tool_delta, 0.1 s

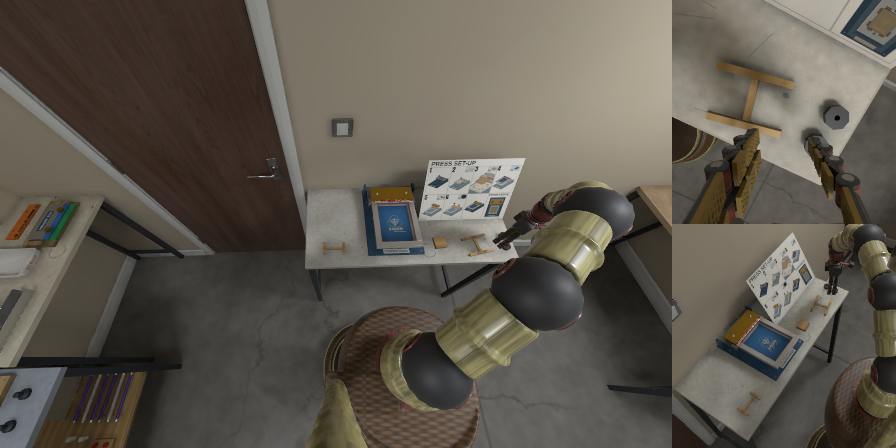R 727 949 450, -1 100 1, 86 1 51, 55. Base. Camera 1896, 0 87 49, 100 0 0

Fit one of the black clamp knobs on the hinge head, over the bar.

R473535517499500514500 B500500500
